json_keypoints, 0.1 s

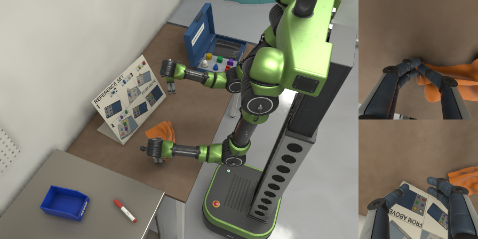R 559 -104 159, -4 -8 -100, -44 90 -5, 36, tips 0 -27 146, 12 26 147, -12 26 147. L 469 264 17, 0 0 -100, 38 -92 0, 0, tips 0 8 144, 12 -4 146, -12 -5 146. Base. Camera 48 952 1363, 25 -57 -78, -92 -40 -1
{"right": {"points": [564.5, -94.3, 278.0, 571.7, -129.2, 160.0, 547.1, -78.5, 157.0], "thumb": [0.0, -27.5, 145.7], "index": [11.5, 25.9, 146.9], "middle": [-11.5, 26.2, 146.6]}, "left": {"points": [469.5, 264.4, 137.4, 473.0, 255.1, 17.4, 465.3, 273.6, 17.5], "thumb": [0.0, 7.5, 144.5], "index": [11.5, -3.7, 146.0], "middle": [-11.5, -4.5, 146.2]}, "base": [0.0, 0.0, 0.000]}

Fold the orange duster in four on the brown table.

{"right": {"points": [565.0, -91.6, 277.2, 572.7, -126.4, 159.2, 547.2, -76.1, 156.2], "thumb": [0.0, -27.5, 145.6], "index": [11.5, 26.0, 146.8], "middle": [-11.5, 26.3, 146.5]}, "left": {"points": [469.5, 264.4, 139.6, 472.7, 255.2, 19.6, 465.1, 273.7, 19.6], "thumb": [0.0, -12.0, 133.5], "index": [11.5, 12.1, 137.8], "middle": [-11.5, 11.7, 137.9]}, "base": [0.0, -0.2, 0.000]}
